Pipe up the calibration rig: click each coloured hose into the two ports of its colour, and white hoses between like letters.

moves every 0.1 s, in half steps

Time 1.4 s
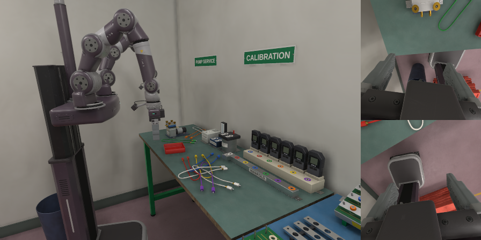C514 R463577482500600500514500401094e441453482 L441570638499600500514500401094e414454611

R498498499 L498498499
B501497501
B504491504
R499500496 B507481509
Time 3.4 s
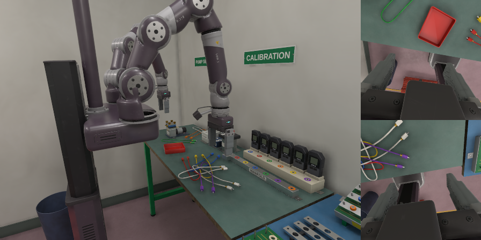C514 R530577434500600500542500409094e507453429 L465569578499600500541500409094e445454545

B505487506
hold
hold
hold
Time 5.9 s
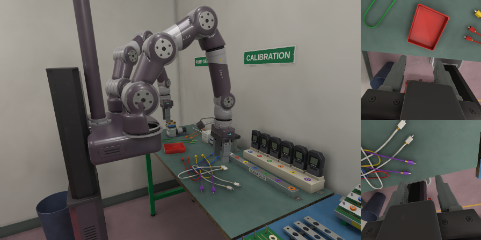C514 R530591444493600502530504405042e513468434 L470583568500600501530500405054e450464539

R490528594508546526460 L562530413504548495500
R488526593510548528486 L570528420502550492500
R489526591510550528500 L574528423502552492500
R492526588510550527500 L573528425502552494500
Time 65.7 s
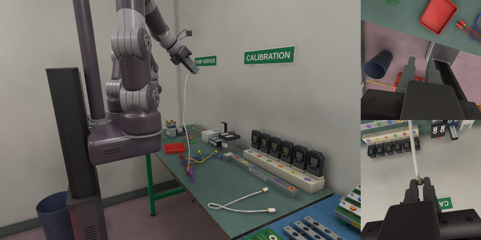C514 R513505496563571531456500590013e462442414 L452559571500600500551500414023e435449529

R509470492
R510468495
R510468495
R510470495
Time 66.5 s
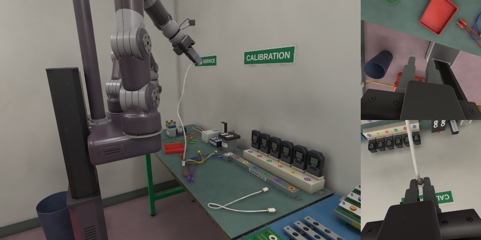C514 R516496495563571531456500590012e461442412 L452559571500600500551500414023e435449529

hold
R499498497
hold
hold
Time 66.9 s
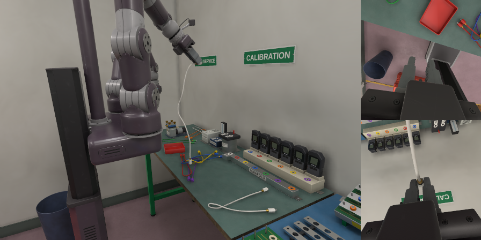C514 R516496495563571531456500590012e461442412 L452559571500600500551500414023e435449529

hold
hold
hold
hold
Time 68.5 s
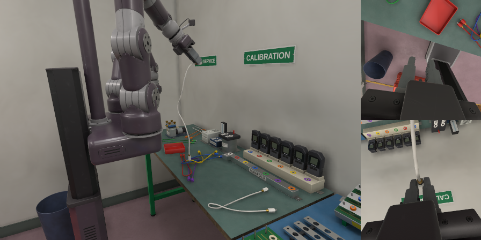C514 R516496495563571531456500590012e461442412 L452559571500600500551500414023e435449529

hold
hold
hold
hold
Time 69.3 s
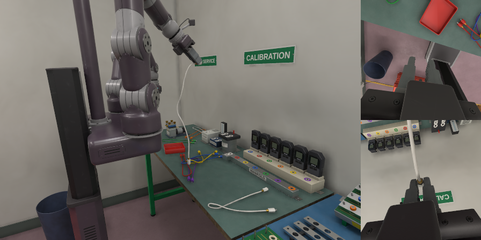C514 R516496495563571531456500590012e461442412 L452559571500600500551500414023e435449529

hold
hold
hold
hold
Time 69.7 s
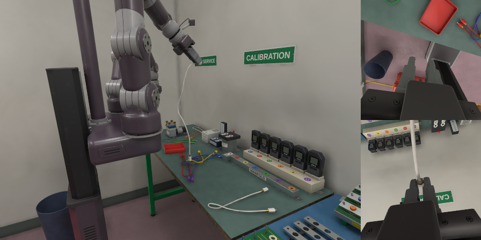C514 R516496495563571531456500590012e461442412 L452559571500600500551500414023e435449529

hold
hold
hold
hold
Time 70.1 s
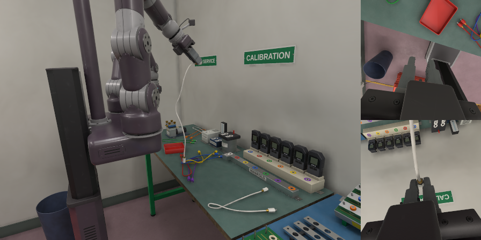C514 R516496495563571531456500590012e461442412 L452559571500600500551500414023e435449529

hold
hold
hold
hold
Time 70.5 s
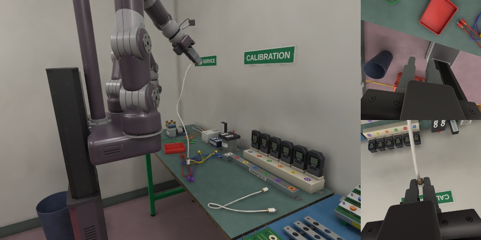C514 R516496495563571531456500590012e461442412 L452559571500600500551500414023e435449529

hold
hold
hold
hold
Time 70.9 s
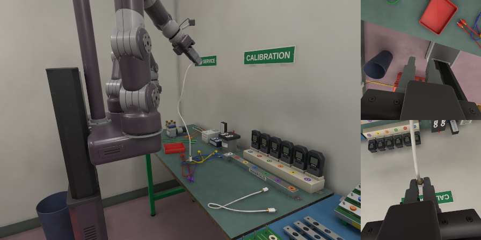C514 R516496495563571531456500590012e461442412 L452559571500600500551500414023e435449529

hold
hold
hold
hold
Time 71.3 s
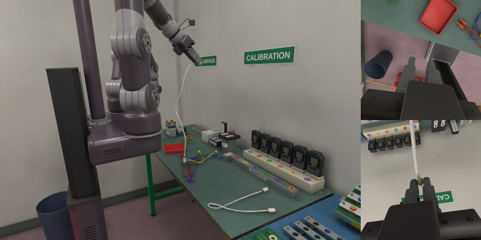C514 R516496495563571531456500590012e461442412 L452559571500600500551500414023e435449529

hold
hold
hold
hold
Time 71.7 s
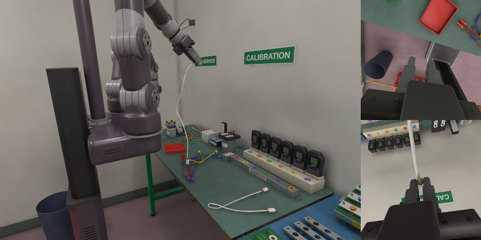C514 R516496495563571531456500590012e461442412 L452559571500600500551500414023e435449529

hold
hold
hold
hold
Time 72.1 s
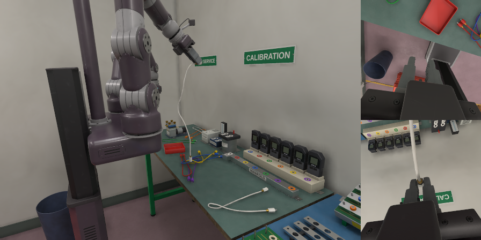C514 R516496495563571531456500590012e461442412 L452559571500600500551500414023e435449529

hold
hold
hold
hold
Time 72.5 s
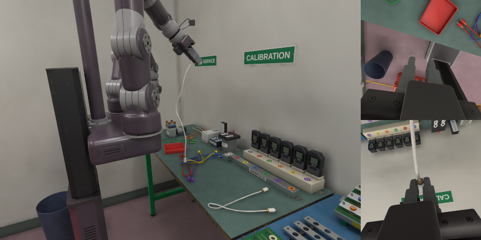C514 R516496495563571531456500590012e461442412 L452559571500600500551500414023e435449529

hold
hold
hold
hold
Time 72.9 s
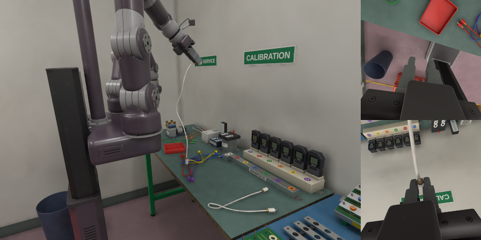C514 R516496495563571531456500590012e461442412 L452559571500600500551500414023e435449529

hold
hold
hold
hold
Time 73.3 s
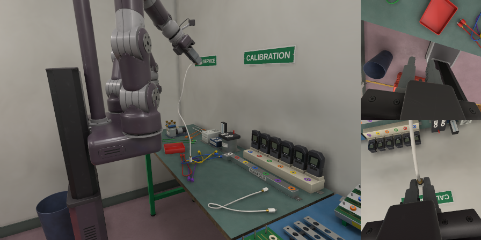C514 R516496495563571531456500590012e461442412 L452559571500600500551500414023e435449529

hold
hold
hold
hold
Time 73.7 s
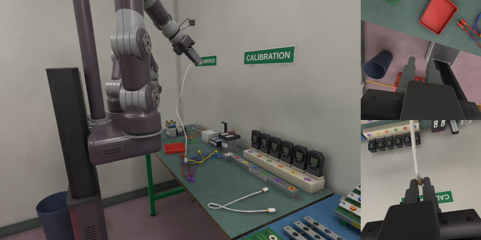C514 R516496495563571531456500590012e461442412 L452559571500600500551500414023e435449529

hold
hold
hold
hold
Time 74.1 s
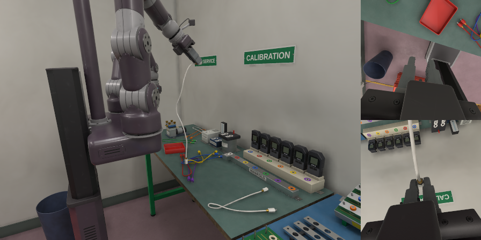C514 R516496495563571531456500590012e461442412 L452559571500600500551500414023e435449529

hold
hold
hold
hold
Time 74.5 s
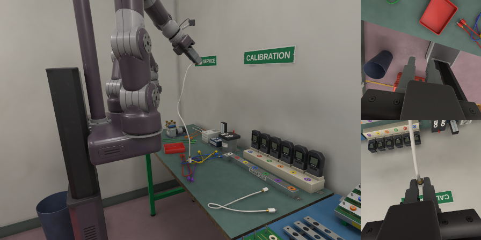C514 R516496495563571531456500590012e461442412 L452559571500600500551500414023e435449529

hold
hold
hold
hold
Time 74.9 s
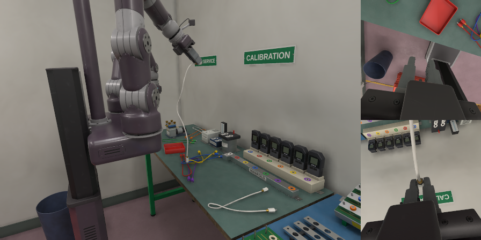C514 R516496495563571531456500590012e461442412 L452559571500600500551500414023e435449529

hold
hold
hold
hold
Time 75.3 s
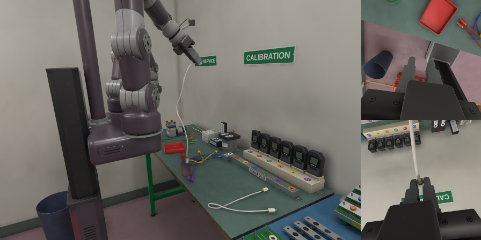C514 R516496495563571531456500590012e461442412 L452559571500600500551500414023e435449529

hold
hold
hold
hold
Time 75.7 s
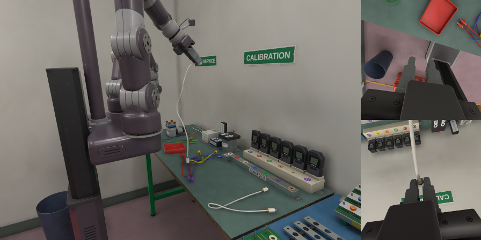C514 R516496495563571531456500590012e461442412 L452559571500600500551500414023e435449529

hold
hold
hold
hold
Re501510498 Le500500500
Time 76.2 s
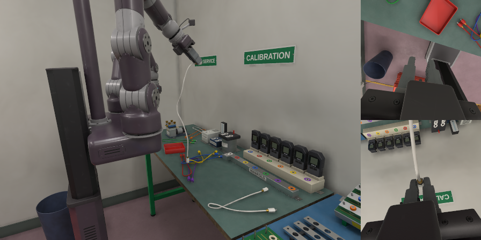C514 R516496495563571531456500590012e461442412 L452559571500600500551500414023e435449529

R508500494
R530502487496502499500
R554504482493502496500
R580508482491502495500
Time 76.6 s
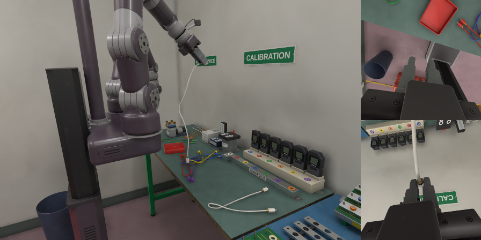C514 R524497493564572528456504590012e462443413 L452559571500600500551500414023e435449529

R595512479489502494500
R600514472487504494500
R597516462485504493500
R588520449485502493500
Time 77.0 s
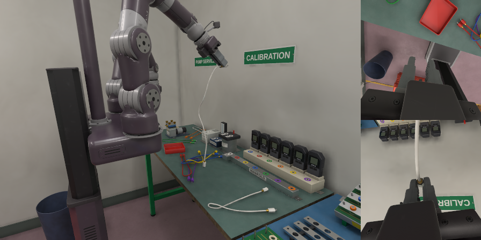C514 R545501487567572520458514590012e466444420 L452560571500600500551500414023e435449529

R580524436485502493500
R570532428485502495500
R560544427485502495500
R546562431484502497500
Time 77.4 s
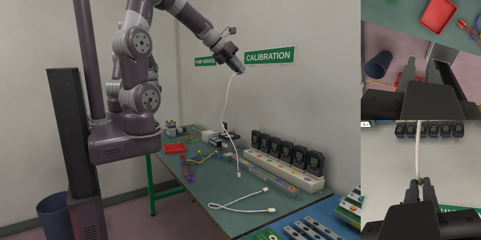C514 R560509472569571511460525588012e471445422 L452559571500600500551500414023e435449529

R532576441485500499500
R519588454489498501500
R509596465491496501500
R504598474492494504500
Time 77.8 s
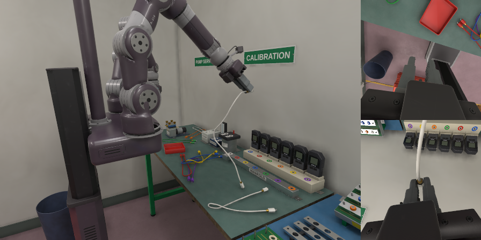C514 R564529464568573507458532585012e477448425 L452559571500600500551500414023e435449529

R502602482494492504500
R502604486498490506500
R503602490502488507500
R502600492504486506500
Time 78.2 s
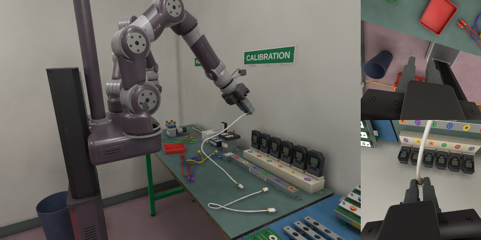C514 R566551461564576511450530581012e486457429 L452559571500600500551500414023e435449529

R502600494506484506500
R501602496508482507500
R499590496511484506500
R497560497508488502500
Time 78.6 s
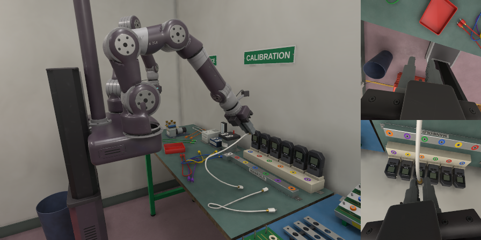C514 R567572461559578523440523576012e488476427 L452559571500600500551500414023e435449529

R497536497506492502500
R498526499503494503500
R496526501503494503500
R496526499504496501500
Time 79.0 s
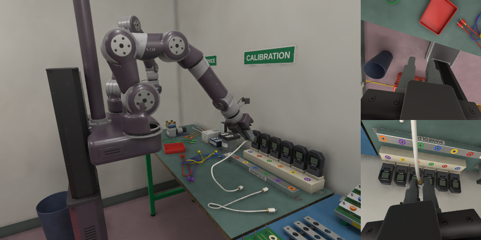C514 R566578461556578527436520574012e488484425 L452559571500600500551500414023e435449529

R499524497504496499500e515510501 Le500500500
R501524496504494501500e528500505
R501560498508490502500e552520509
R499596497514484502500e568550505
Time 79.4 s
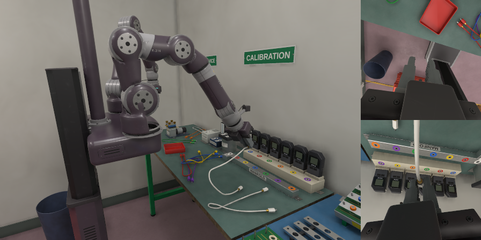C514 R566588461552578534431515571012e493487426 L452560571500600500551500414023e435449529

R495598496516484501500e569556502
R484600497516484503500e572562498
R470594494516484503500e557568493 Le499500502
R456590492516486503500e540572488 Le501500503
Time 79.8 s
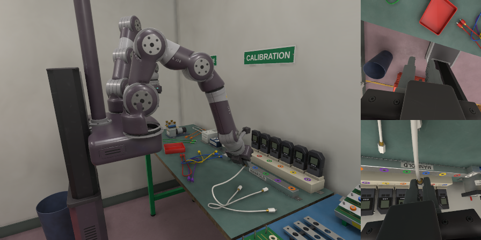C514 R562609461546574549423506563012e508500426 L452559571500600500551500414023e434449529

R450590492514488502500e535576488 Le499500502
R450588492512490502500
R464574494510492503500
R482556496
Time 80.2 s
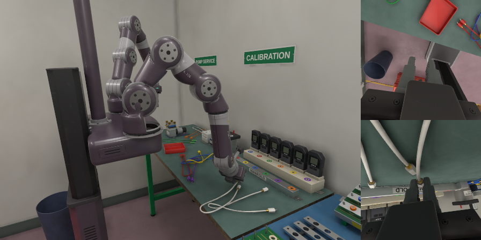C514 R554626460541571558419500558012e513517423 L452559571500600500551500414023e435449529

R492532498
hold
R490508497
hold
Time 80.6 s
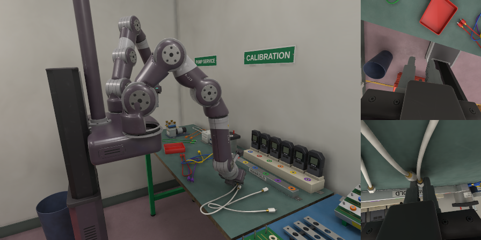C514 R554628460542570558419501558012e514520423 L452560571500600500551500414023e435449529

R490508497499500504511
hold
hold
hold
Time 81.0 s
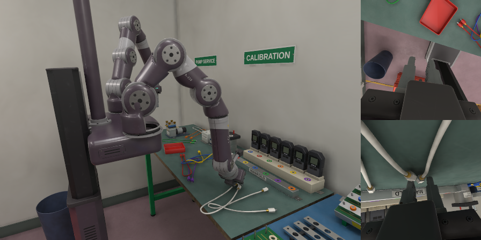C514 R554628460542570558418501558023e514521423 L452560571500600500551500414023e435449529

R493506496
R501488498
R510462501
R520444530502494501500
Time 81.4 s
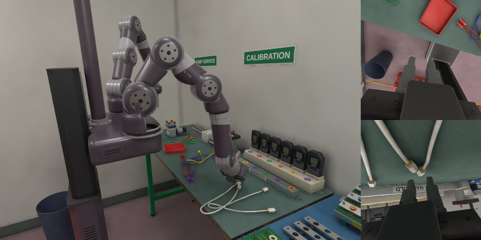C514 R556623461541570558418500558023e514517423 L452559571500600500551500414023e435449529

R517448564502488501500
R490462589502480501500
R456476601502474501500
R432486600502472501500
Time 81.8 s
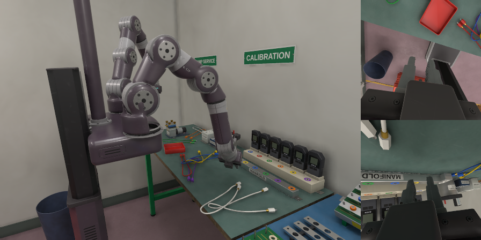C514 R552616481531570564410499544023e512511432 L452559571500600500551500414023e435449529

R420488596504468499500
R420490596504464499500
R425490600504462499500
R435492603506462500500
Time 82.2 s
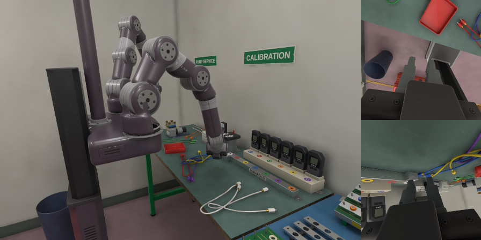C514 R536614503514568572402499520023e507510444 L452559571500600500551500414023e434448529

R442494607506462502500
R447498611504462501500
R449500612504464499500
R449508610504468499500
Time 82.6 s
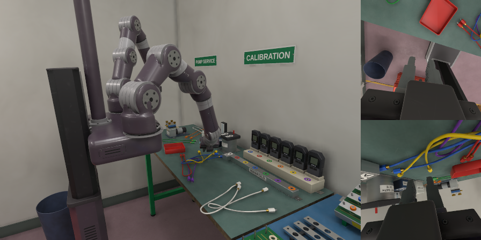C514 R525614527494567574400499493023e505515457 L452559571500600500551500414023e435448529

R451518606504472501500
R463526581504482501500
R479530552503492499500
R490520524
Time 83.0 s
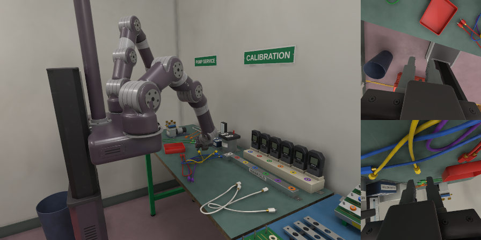C514 R518620543486566574402499482023e503525468 L452560571500600500551500414023e434448528

R496506505
R499500497502500501500
hold
hold
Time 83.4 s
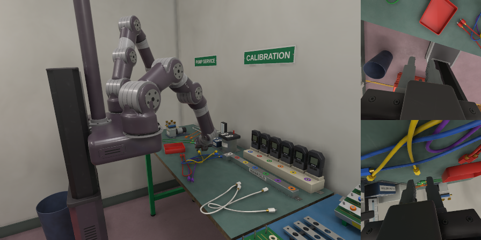C514 R518620544486565574402499482023e503526468 L452559571500600500551500414023e434448528

R501510511504500499500
R502522526508500501500
R503526530508500501500
R503524528508500501500
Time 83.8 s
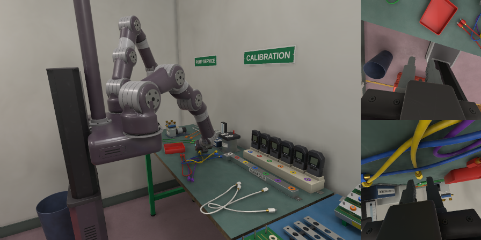C514 R519625549485562577402499481023e503534469 L452560571500600500551500414023e434448529

R501520523506500500500
R498518518
R497512510
R499504502
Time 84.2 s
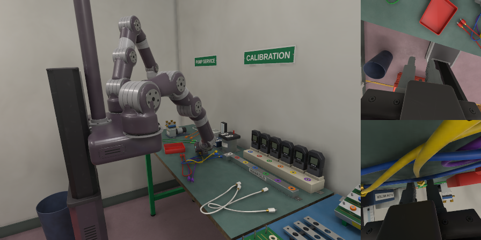C514 R519629553485560578402500481023e502541470 L452559571500600500551500414023e434448528

R501500498
hold
hold
R499498497500500500477
hold
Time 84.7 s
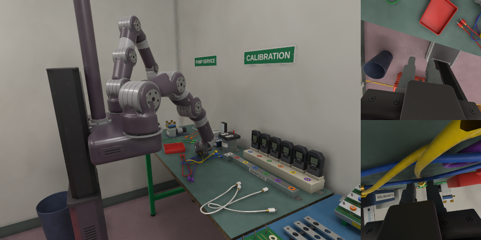C514 R519629553485560579402500481023e502542470 L452559571500600500551500414023e434448529

hold
hold
R499494497
R497478501
